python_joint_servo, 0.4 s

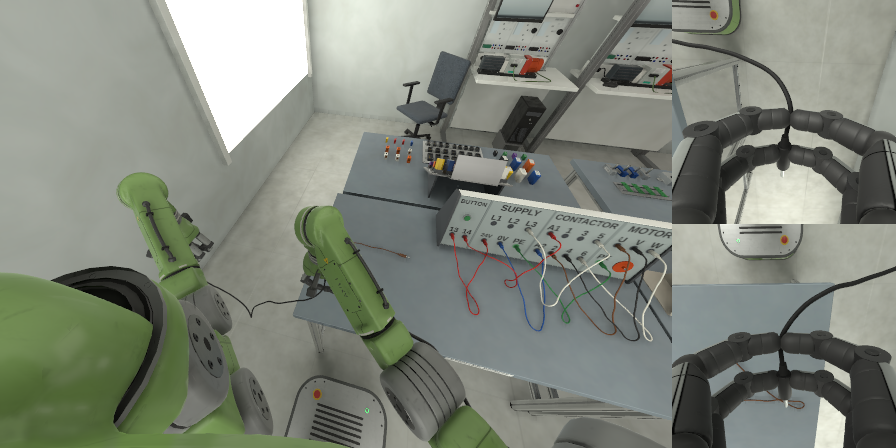R joints -48 -15 88 42 114 154 72, 361 120 1086, 0 0 -100, -1 100 0, 0, tips 19 -9 129, 18 5 129, -18 11 130, -18 -12 131. L joints 50 -15 91 38 64 -152 -76, 356 520 1085, 0 0 -100, 0 100 0, 0, tips 18 11 129, 18 -3 130, -18 -10 133, -18 11 133. Torso joints 827. Base. Head 14 50. Camera 107 22 1669, 62 16 -77, 25 -97 0
right.servo_j([-0.846, -0.254, 1.544, 0.728, 1.998, 2.693, 1.260])
right.gripper.move(0.000)
right.move_thumb(0.019, -0.009, 0.129)
right.move_index(0.018, 0.005, 0.129)
right.move_middle(-0.018, 0.011, 0.130)
right.move_ring(-0.018, -0.012, 0.131)
left.servo_j([0.865, -0.254, 1.582, 0.667, 1.110, -2.650, -1.327])
left.gripper.move(0.000)
left.move_thumb(0.018, 0.011, 0.129)
left.move_index(0.018, -0.003, 0.130)
left.move_middle(-0.018, -0.010, 0.133)
left.move_ring(-0.018, 0.011, 0.133)
torso.move(0.827)
base.move(0.000, 0.000, 0.000)
head.move(0.252, 0.875)

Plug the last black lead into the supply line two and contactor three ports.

right.servo_j([-0.842, -0.257, 1.546, 0.729, 1.999, 2.693, 1.257])
right.move_thumb(0.019, -0.002, 0.125)
right.move_index(0.018, -0.006, 0.122)
right.move_middle(-0.018, -0.005, 0.121)
right.move_ring(-0.018, 0.005, 0.122)
left.servo_j([0.862, -0.257, 1.586, 0.668, 1.109, -2.650, -1.324])
left.move_thumb(0.018, 0.004, 0.125)
left.move_index(0.018, 0.010, 0.121)
left.move_middle(-0.018, 0.011, 0.120)
left.move_ring(-0.018, -0.010, 0.120)
base.move(0.002, -0.007, 0.000)
